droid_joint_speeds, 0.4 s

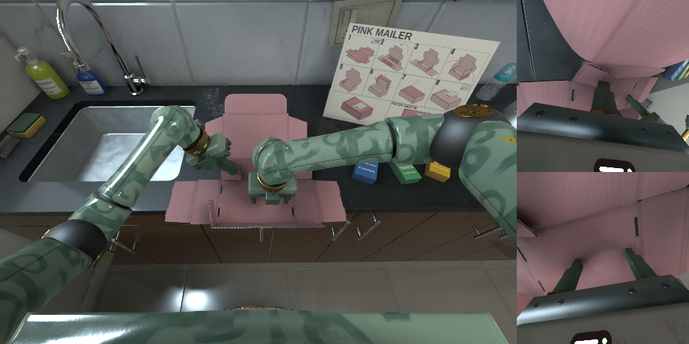R joints 81 16 -107 100 90 -86 116, 411 -32 876, 13 0 -99, 0 -100 0, 78. L joints 39 18 -33 88 94 -107 70, 489 76 907, 1 -54 -84, 1 -84 54, 0. Torso joints 379. Base. Head 0 54. Camera 123 1 1406, 58 0 -81, 0 -100 0

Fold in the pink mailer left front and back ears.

[0.12, 0.06, 0.03, 0.13, 0.12, -0.07, 0.05, 0.37, -0.10, 0.24, -0.20, 0.70, -0.12, -0.18, 0.53, 0.81, 0.000, 0.000, 0.000, 0.000, 0.00, 0.00]
